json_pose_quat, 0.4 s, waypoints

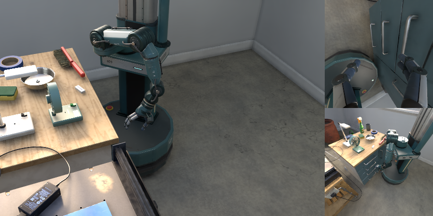R 355 186 92, 33 -33 -88, 63 -62 47, 78, tips 0 -47 123, 10 46 123, -10 46 123. Camera 1531 712 1227, -74 -25 -62, -35 93 5
{"arm": {"position": [0.355, 0.186, 0.092], "rotation": [0.223, 0.896, 0.373, 0.092], "gripper": 0.078, "thumb": [0.000, -0.047, 0.123], "index": [0.010, 0.046, 0.123], "middle": [-0.010, 0.046, 0.123]}}

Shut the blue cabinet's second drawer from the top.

{"done": true}
